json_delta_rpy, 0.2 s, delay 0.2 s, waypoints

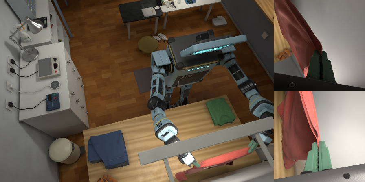R 706 -262 1324, 57 57 -60, 72 0 69, 3. L 708 58 1320, 58 -55 -61, 73 1 69, 2. Base. Camera 705 -596 2414, -42 10 -90, 24 97 -1

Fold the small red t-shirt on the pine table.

{"right": {"position": {"x": 0.8, "y": -1.8, "z": -13.9}, "rotation": {"roll": -1.0, "pitch": -6.0, "yaw": -1.0}, "grip": 0.00}, "left": {"position": {"x": 1.0, "y": -0.7, "z": -13.8}, "rotation": {"roll": 1.5, "pitch": -6.0, "yaw": 0.4}, "grip": 0.00}, "base": {"forward": 0.0, "left": 0.3, "turn_left": 0.0}}
